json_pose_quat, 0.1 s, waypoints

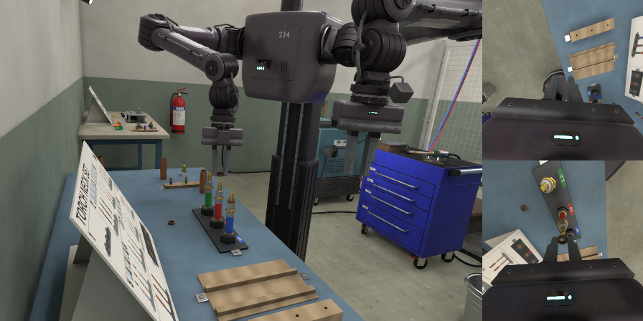R 382 17 175, 12 12 -99, -71 70 0, 19. L 449 400 286, 0 0 -100, 63 -78 0, 20. Base. Camera 1042 561 434, -79 -57 -25, -60 80 8
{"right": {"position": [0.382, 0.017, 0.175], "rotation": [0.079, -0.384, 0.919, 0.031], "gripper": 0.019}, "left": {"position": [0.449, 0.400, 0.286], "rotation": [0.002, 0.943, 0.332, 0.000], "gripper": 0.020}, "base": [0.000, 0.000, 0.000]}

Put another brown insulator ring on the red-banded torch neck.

{"right": {"position": [0.381, 0.018, 0.143], "rotation": [0.079, -0.388, 0.918, 0.030], "gripper": 0.000}, "left": {"position": [0.449, 0.399, 0.286], "rotation": [0.002, 0.943, 0.332, -0.001]}, "base": [0.000, 0.000, 0.001]}
